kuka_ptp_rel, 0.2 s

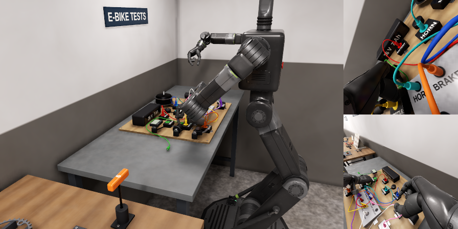R joints 86 78 -86 79 136 -73 -25, 429 -400 1114, -29 50 -82, 86 50 0, 12, tips 15 28 124, 15 66 125, 6 43 74, -10 40 66, -21 39 59. L joints 43 6 -84 95 3 -104 75, 387 -15 847, 1 29 -96, -100 -5 -2, 7, tips 15 -32 124, 15 -64 125, 6 -44 74, -10 -40 66, -22 -39 59. Torso joints 389. Base. Camera -79 1299 1421, 35 -87 -35, -93 -37 -2

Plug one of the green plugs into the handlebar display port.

L: PTP_REL {A1 0.00, A2 0.06, A3 -0.03, A4 -0.01, A5 -0.13, A6 0.14, A7 0.07}
L: GRIP(10.8)
L: SET_thumb({thumb_x -0.5, thumb_y 1.2, thumb_z 0.3})
